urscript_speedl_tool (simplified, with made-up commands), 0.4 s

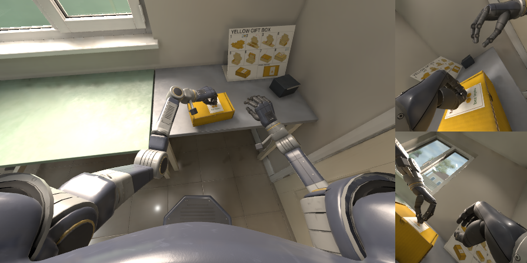R 233 486 443, -35 45 82, -31 -88 35, 18, tips 15 30 124, 21 63 126, 4 63 125, -12 64 122, -27 66 109. L 88 557 527, 45 87 22, -78 50 -38, 0, tips 15 -45 123, 21 -53 126, 4 -49 125, -13 -47 121, -27 -49 109. Base. Head 0 58. Camera 645, 0 85 53, 100 0 0

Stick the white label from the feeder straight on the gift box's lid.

right: speedl(in_tool([0.001, 0.000, -0.002, 0.00, 0.00, 0.00]), a=5)
right: rq_move(207)
right: set_thumb([0.000, 0.000, 0.000])
right: set_index([0.000, 0.000, 0.000])
right: set_middle([0.000, 0.000, 0.000])
right: set_ring([0.000, 0.000, 0.000])
right: set_little([0.000, 0.000, 0.000])
left: speedl(in_tool([0.084, 0.019, 0.002, 0.00, 0.00, 0.00]), a=5)
left: rq_move(255)
left: set_thumb([0.000, -0.006, -0.002])
left: set_index([0.000, 0.001, -0.001])
left: set_middle([0.000, 0.000, 0.000])
left: set_ring([0.000, -0.010, 0.000])
left: set_little([0.000, -0.010, 0.000])
set_base([0.000, 0.000, 0.000])
set_head([0.00, 0.00])
